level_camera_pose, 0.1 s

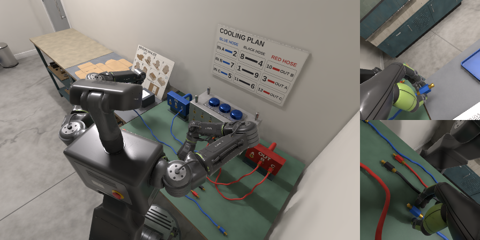R 65 907 581, 9 100 0, -59 6 -80, 29, tips 15 24 124, 24 69 125, 6 68 124, -10 41 66, -22 39 60. L -326 825 990, 0 100 9, 76 -6 65, 9, tips 16 -34 123, 24 -60 125, 7 -58 125, -10 -43 56, -22 -41 51. Base. Camera 922, 1 70 71, 100 -2 0
R516727395509600500441506420029t500500500i500500500m500500500r500500500l500500500 L419706498500600509576494565009t500500500i500500500m500500500r500500500l500500500 B500500500

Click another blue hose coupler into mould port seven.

R516728395510600501441506420029t500503500i500498500m500500501 L419706498500600509576494565000t503473489i497516494m499512494
